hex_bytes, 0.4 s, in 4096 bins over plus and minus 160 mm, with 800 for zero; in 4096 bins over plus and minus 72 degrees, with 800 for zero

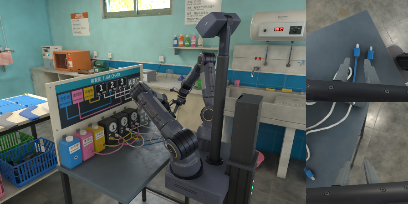R 167 576 1566, -35 93 6, 17 0 99, 30. L 134 608 1369, 39 90 20, 46 0 -89, 30. Base. Camera 691, 0 31 95, 100 1 0

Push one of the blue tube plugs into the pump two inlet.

800800800800800800BAB7F78098297FA80380EB96800800800
